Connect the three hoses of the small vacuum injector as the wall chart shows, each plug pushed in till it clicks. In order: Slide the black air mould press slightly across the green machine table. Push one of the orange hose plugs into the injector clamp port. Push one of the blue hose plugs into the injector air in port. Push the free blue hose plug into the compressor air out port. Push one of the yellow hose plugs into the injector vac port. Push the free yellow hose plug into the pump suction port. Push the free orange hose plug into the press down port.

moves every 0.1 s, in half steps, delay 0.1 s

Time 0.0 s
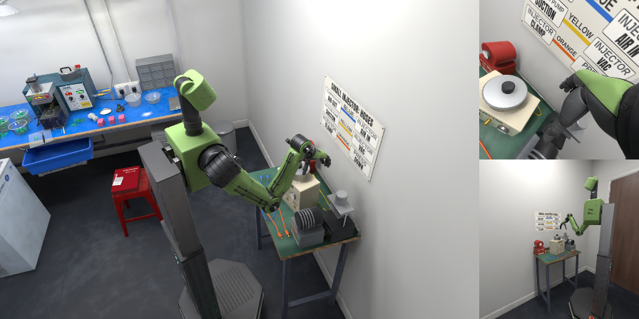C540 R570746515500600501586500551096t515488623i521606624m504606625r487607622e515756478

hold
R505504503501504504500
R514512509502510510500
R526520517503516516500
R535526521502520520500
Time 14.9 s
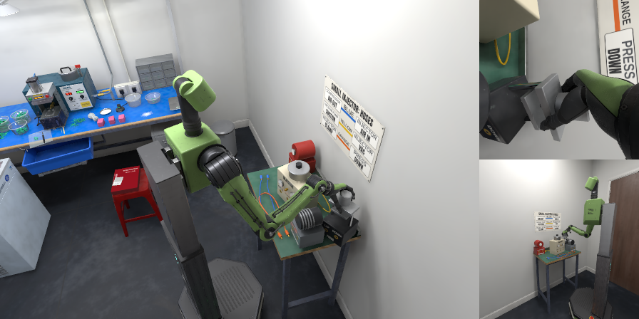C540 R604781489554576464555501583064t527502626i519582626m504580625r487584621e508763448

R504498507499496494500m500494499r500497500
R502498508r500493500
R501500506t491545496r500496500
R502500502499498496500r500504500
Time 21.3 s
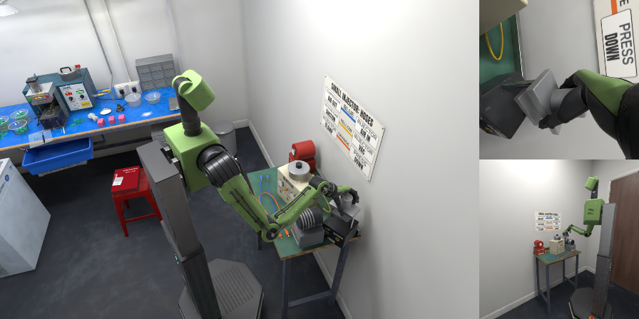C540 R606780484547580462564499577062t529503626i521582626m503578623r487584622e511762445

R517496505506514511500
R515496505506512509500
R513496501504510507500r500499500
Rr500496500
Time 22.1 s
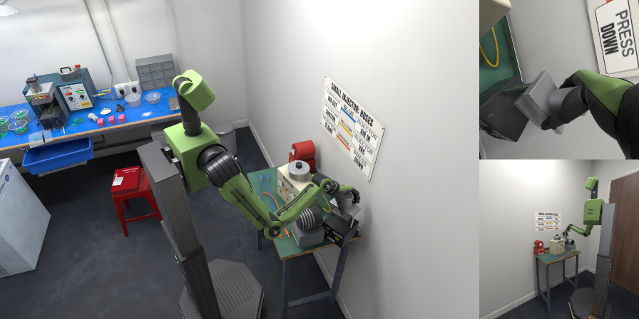C540 R606780485539584463570499571063t525503627i521582627m503580623r487585622e514760448

Rt499544495r500496500
Rt500544495r501493500
Rr500496500
R508500498t500544495r500504500
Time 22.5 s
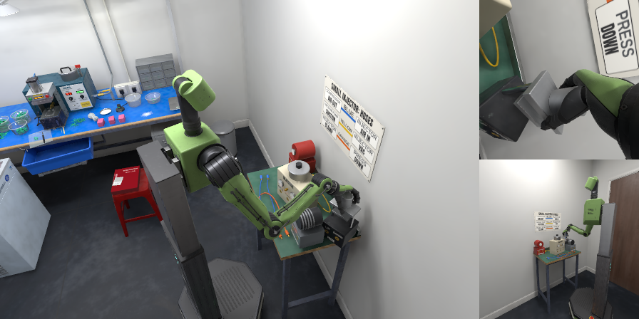C540 R606780485539584463570499571063t525503627i521582627m503580623r488582622e514760448

R505500497
R501502496
R499502496t501543495r500498500
R499502496t502543495r500494500
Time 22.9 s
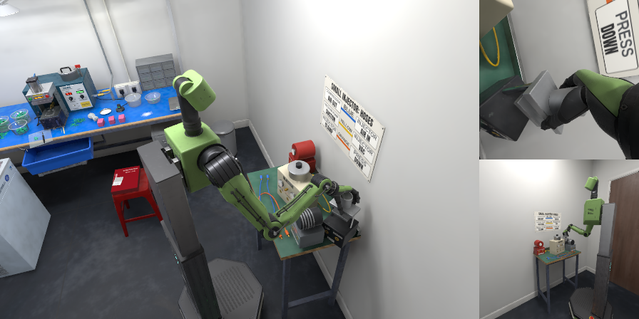C540 R605780484539584463570498571063t525503627i521583627m503580623r488586622e513761447

R499502496r500496500
R497502497m501494501r500503500
R498504498
R500502500
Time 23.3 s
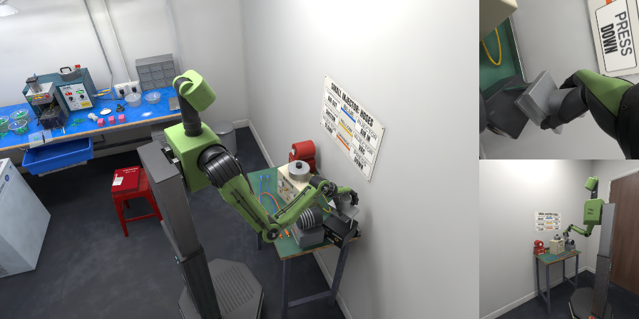C540 R604780483540584463570498571062t526504627i521583627m502580623r487584622e512761445

Rt502542495i499479497r500499500
Rt503542495i499478497r500495500
hold
Rr500503500
hold
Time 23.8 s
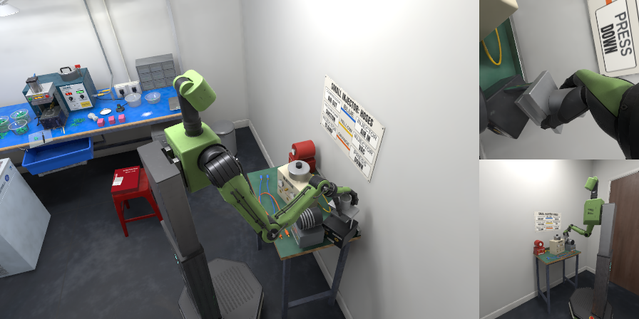C540 R604780483540584463570498571062t526505627i520583627m502580623r487582622e511761445

Rt503532498i499483498m501495500r500503500
Rt501511501i500494500m500498500r500497500
Rt500499500i500501500m500501500
Rt500498500i500502500m500502500r500499500
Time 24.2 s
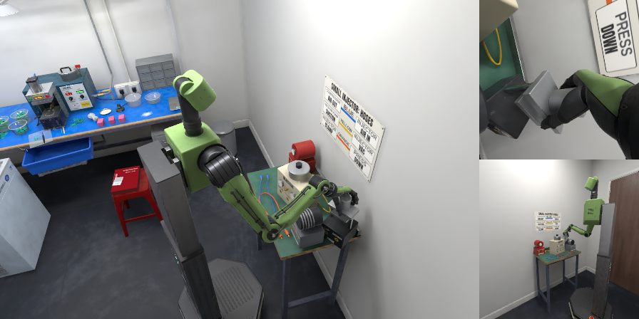C540 R604780483540584463570498571063t526504627i520584627m502580623r487586622e511761445

Rt501498500i500503501m500504501r500502500
Rt501498500i500504501m500505501r500504500
Rt495493499i501515499m501520501r500516500
Rt492490497i501516497m502524501r500518500
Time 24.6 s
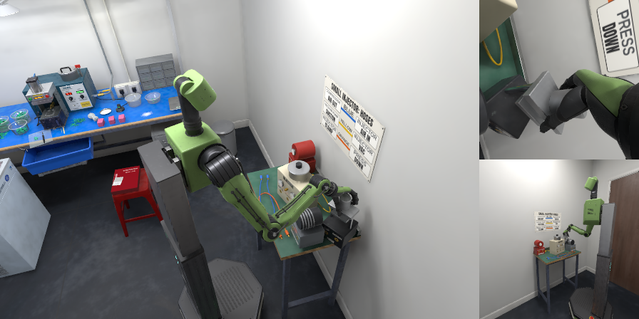C540 R604781484538584462571500571072t525499626i520588627m502584624r487586622e512761446

Rt491490497i501512497m502517501
Rt495494498i500505498r500508499
hold
Rt499499500
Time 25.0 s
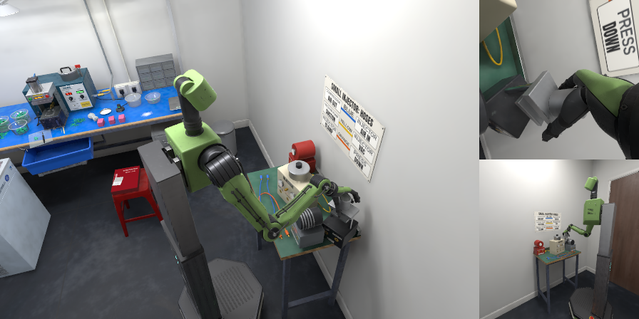C540 R604781484537585462571500570096t516489623i521600626m504606625r487604622e512761446

hold
hold
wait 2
R498498502
R493482508i501505498
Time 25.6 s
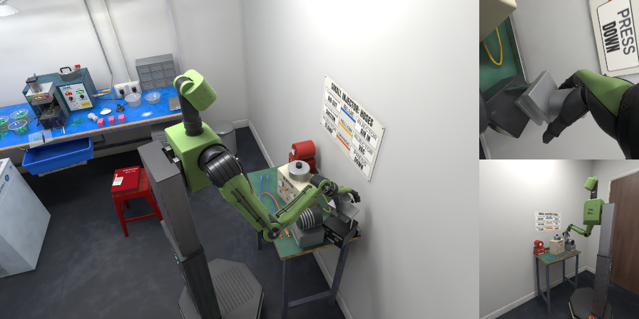C540 R604781483537585462571500570096t515488623i521601626m504606625r487606621e512761446

R487462515502500502500
R483452518
R483452518503502503500
R487454515505506505500
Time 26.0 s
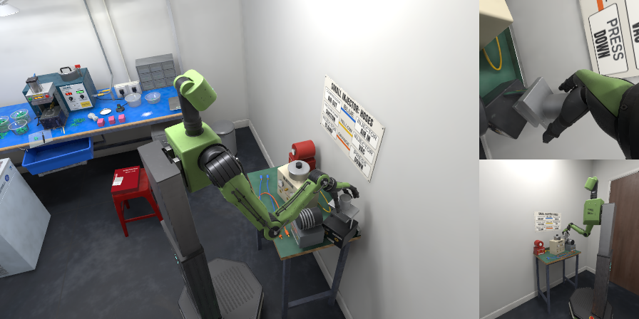C540 R601774486537585463571500570096t516488623i521601626m504606625r487606621e513761448

R489452515508510507500
R491452514510512508500
R491452514510512508500
R488452513510512508500
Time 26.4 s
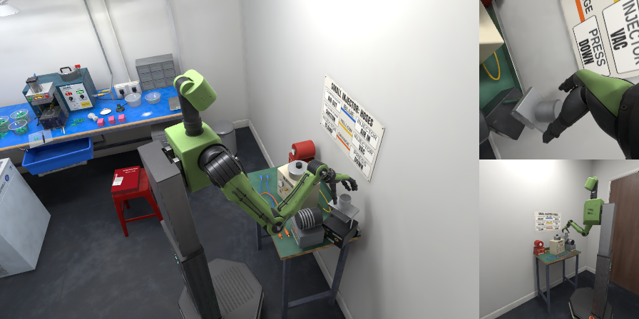C540 R598764489531589466575499566096t516488623i521601626m504606625r487606621e517759452

R486456511508512509500
R491472506505508505500
hold
hold
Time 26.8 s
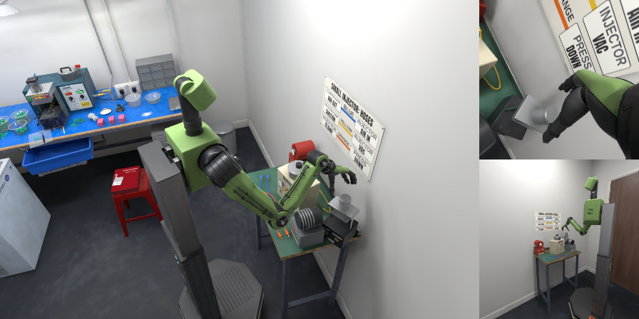C540 R596756491524592469580500560096t516488623i521601626m504606625r487606621e522756456

hold
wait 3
Ri500505499m500499500
Ri498505498m500485500r500492501
Ri496503499m501453485r500467497
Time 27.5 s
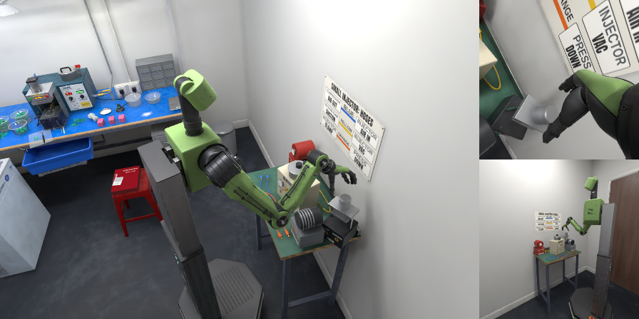C540 R596756491523592469580500560096t515488623i521603625m504606625r487606621e522756456

Ri495501499m502446465r502441474
Ri496500500m502460454r503447450
Rm502484466r505472454
hold
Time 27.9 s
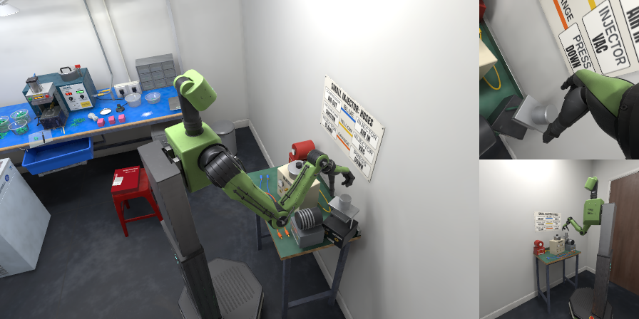C540 R596756491523592469580500560074t515488623i516606624m505548591r489546595e522756456

Rm500499495r500499493
Rm500499498r500500495
B500500502
B498500506
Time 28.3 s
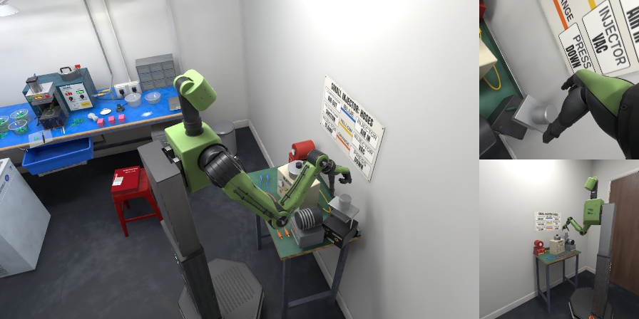C540 R596756491523592469580500560072t515488623i515606624m506544575r490540569e522756456

B496500513
B494500521
R498498502500500500500 B492500528
B489500535
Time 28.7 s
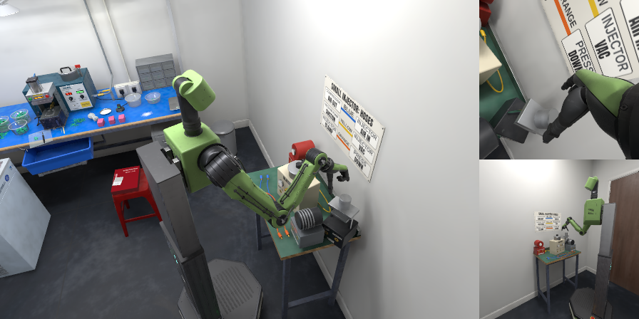C540 R594756496524592470578500563072t515488623i515606624m506543574r490540566e521756459

B487500541
B486499547
B484499553
R498500502 B482499558
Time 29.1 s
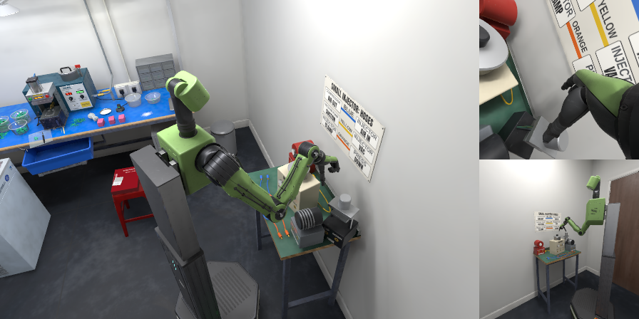C540 R587756512528592473570500571072t515488623i515606624m506543574r490540566e519756466

B481499562
B480499567
R498500500500500500500 B479498572
B477498576
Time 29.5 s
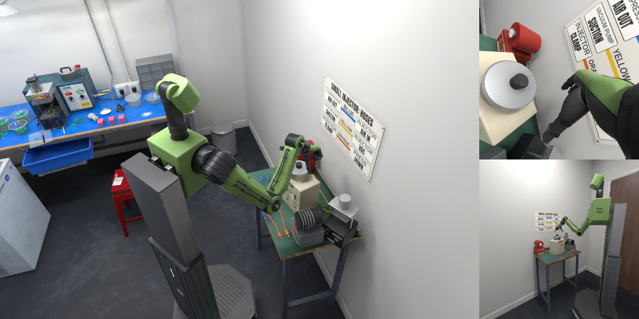C540 R572756534532592479556500583072t515488623i515606624m506543574r490540566e514756477

B476498578
B475498580
B475498583
B474498584
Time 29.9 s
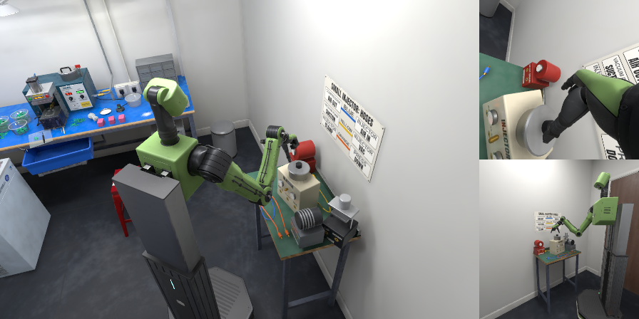C540 R548756558536592487535500594072t515488623i515606624m506543574r490540566e504756488

B474498585
B474498586
B475498586
B475498585
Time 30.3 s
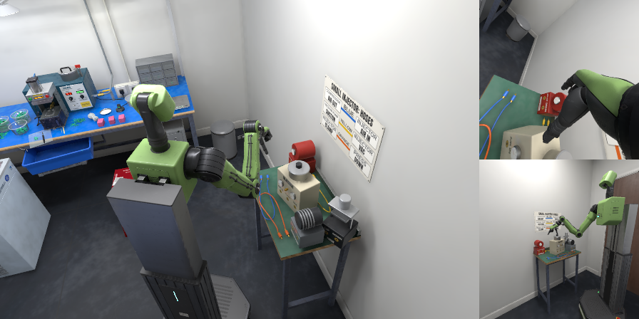C540 R516756577538592496510500600072t515488623i515606624m506543574r490540566e491756498

B475498582
B475498580
B476498578
B477498575
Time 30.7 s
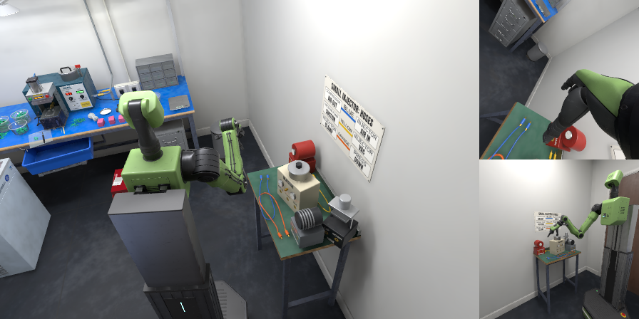C540 R477756587538592507482500598072t515488623i515606624m506543574r490540566e473756505

B479498571
B480498566
B481498561
R500500500 B483498556
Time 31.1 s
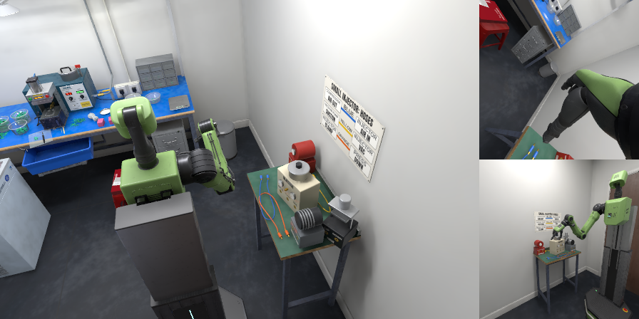C540 R450756588536592514464500593072t515488623i515606624m506543574r490540566e463756507

B485498550
B486499545
R500500502 B488499539
B490499533
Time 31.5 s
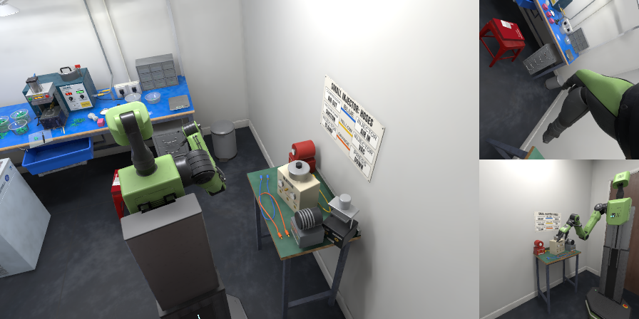C540 R427756584533592519450500587072t515488623i515606624m506543574r490540566e453756507

B492499527
R500500500 B494499520
B497499513
R502502500
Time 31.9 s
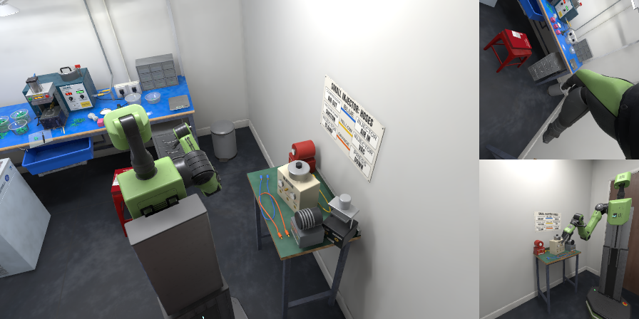C540 R416755581532592522443500582072t515488623i515606624m506543574r490540566e448756506

hold
hold
hold
R500498500500500500500
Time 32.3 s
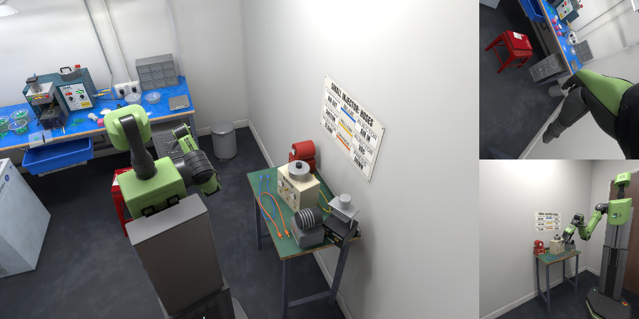C540 R415756581532592522442500582072t515488623i515606624m506543574r490540566e448756506

hold
hold
hold
B500500500
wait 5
R500496500
